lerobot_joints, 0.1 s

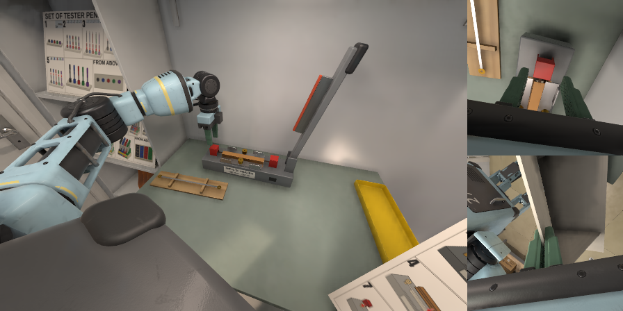R joints 154 65 -111 107 -40 107 -8, 352 -311 281, -41 28 -87, 72 -49 -50, 3. L joints 117 59 -86 79 91 -95 -50, 555 443 137, 1 -1 -100, 94 34 1, 48. Torso joints 426. Base. Head 37 39. Camera 173 51 485, 62 46 -63, 60 -80 0
{"right_j1.pos": 154.2, "right_j2.pos": 65.3, "right_j3.pos": -110.6, "right_j4.pos": 106.9, "right_j5.pos": -40.0, "right_j6.pos": 106.8, "right_j7.pos": -8.1, "right_grip.pos": 2, "left_j1.pos": 117.3, "left_j2.pos": 59.0, "left_j3.pos": -86.1, "left_j4.pos": 78.9, "left_j5.pos": 90.5, "left_j6.pos": -95.5, "left_j7.pos": -49.8, "left_grip.pos": 43, "t1.pos": 425.5, "forward.pos": 0.0, "left.pos": 0.0, "turn_left.pos": 0.0, "pan.pos": 36.7, "tilt.pos": 39.0}

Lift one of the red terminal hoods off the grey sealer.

{"right_j1.pos": 154.1, "right_j2.pos": 65.2, "right_j3.pos": -110.6, "right_j4.pos": 106.7, "right_j5.pos": -39.8, "right_j6.pos": 106.9, "right_j7.pos": -8.1, "right_grip.pos": 0, "left_j1.pos": 116.8, "left_j2.pos": 59.1, "left_j3.pos": -86.1, "left_j4.pos": 79.4, "left_j5.pos": 90.3, "left_j6.pos": -94.9, "left_j7.pos": -49.6, "left_grip.pos": 43, "t1.pos": 425.6, "forward.pos": -0.1, "left.pos": 0.0, "turn_left.pos": 0.0, "pan.pos": 36.6, "tilt.pos": 39.0}
